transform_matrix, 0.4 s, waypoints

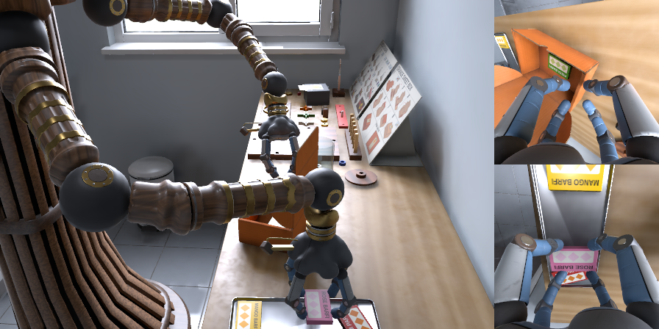R 717 -369 61, 0 0 -100, 65 76 0, 75, tips 0 -48 178, 45 -3 177, -3 46 178, -46 3 177. L 619 135 106, 12 -53 -84, -71 55 -45, 44, tips 0 32 179, 31 0 179, 0 -32 179, -31 0 179. Base. Camera 674 -1162 799, -11 88 -45, 99 11 -3
right matrix: -0.758 0.653 0.002 0.717 0.653 0.758 0.001 -0.369 -0.001 0.002 -1.000 0.061; gripper: 0.075; thumb: 0.000 -0.048 0.178; index: 0.045 -0.003 0.177; middle: -0.003 0.046 0.178; ring: -0.046 0.003 0.177
left matrix: -0.697 -0.707 0.122 0.619 -0.649 0.549 -0.527 0.135 0.305 -0.446 -0.841 0.106; gripper: 0.044; thumb: 0.000 0.032 0.179; index: 0.031 0.000 0.179; middle: 0.000 -0.032 0.179; ring: -0.031 0.000 0.179
base: 0.000 0.000 0.000

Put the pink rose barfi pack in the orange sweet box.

right matrix: -0.689 0.725 0.001 0.650 0.725 0.689 0.005 -0.330 0.003 0.004 -1.000 0.095; gripper: 0.060; thumb: 0.000 -0.036 0.174; index: 0.033 0.010 0.173; middle: 0.008 0.029 0.172; ring: -0.032 -0.010 0.173
left matrix: -0.697 -0.707 0.123 0.618 -0.649 0.548 -0.527 0.135 0.305 -0.447 -0.841 0.106; middle: 0.000 -0.032 0.178; ring: -0.031 0.000 0.178
